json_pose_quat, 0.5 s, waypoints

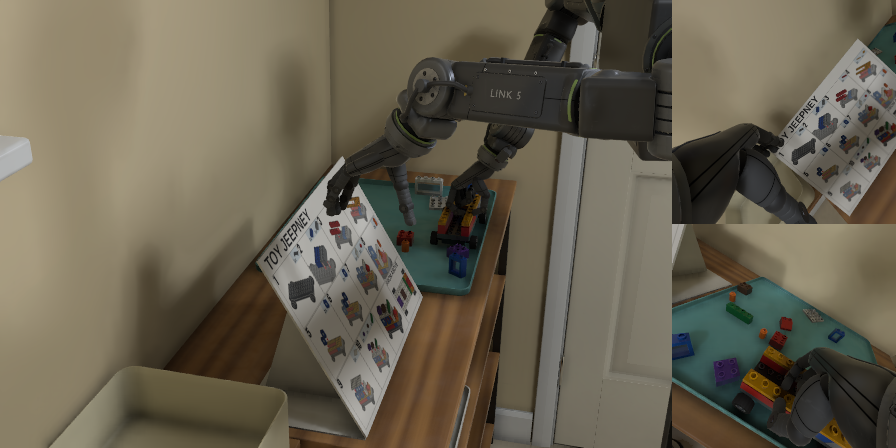R 300 -363 838, -9 25 -97, 96 -24 -15, 6, tips 15 26 90, 16 50 91, 5 38 52, -9 36 47, -18 35 43. L 483 259 1119, 0 0 -100, -91 42 0, 81, tips 13 10 103, 18 -89 104, 3 -90 105, -11 -90 102, -24 -88 86. Base. Camera 465 1296 1570, 6 -91 -41, -100 -6 -1
{"right": {"position": [0.300, -0.363, 0.838], "rotation": [0.126, -0.787, -0.603, -0.039], "gripper": 0.006, "thumb": [0.015, 0.026, 0.090], "index": [0.016, 0.050, 0.091], "middle": [0.005, 0.038, 0.052], "ring": [-0.009, 0.036, 0.047], "little": [-0.018, 0.035, 0.043]}, "left": {"position": [0.483, 0.259, 1.119], "rotation": [0.000, -0.537, 0.844, 0.000], "gripper": 0.081, "thumb": [0.013, 0.010, 0.103], "index": [0.018, -0.089, 0.104], "middle": [0.003, -0.090, 0.105], "ring": [-0.011, -0.090, 0.102], "little": [-0.024, -0.088, 0.086]}, "base": [0.000, 0.000, 0.000]}

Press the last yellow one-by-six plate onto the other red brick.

{"right": {"position": [0.300, -0.363, 0.844], "rotation": [0.118, -0.788, -0.603, -0.037], "gripper": 0.010, "thumb": [0.015, 0.022, 0.090], "index": [0.016, 0.053, 0.091], "middle": [0.005, 0.037, 0.053], "ring": [-0.009, 0.035, 0.047], "little": [-0.018, 0.034, 0.043]}, "left": {"position": [0.483, 0.259, 1.118]}}
